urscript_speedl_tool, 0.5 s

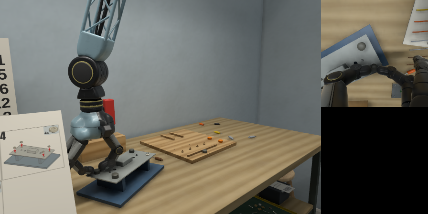R -187 284 615, 0 100 1, -83 0 -56, 12, tips 0 -20 157, 30 109 169, 0 15 160, -30 109 169. Camera 349, 0 17 99, 100 2 0

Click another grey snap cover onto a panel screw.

speedl(in_tool([0.000, 0.000, -0.009, 0.00, 0.00, 0.00]), a=5)
rq_move(225)
set_thumb([0.000, -0.014, 0.000])
set_index([0.000, 0.002, -0.001])
set_middle([0.000, 0.016, 0.005])
set_ring([0.000, 0.002, -0.001])
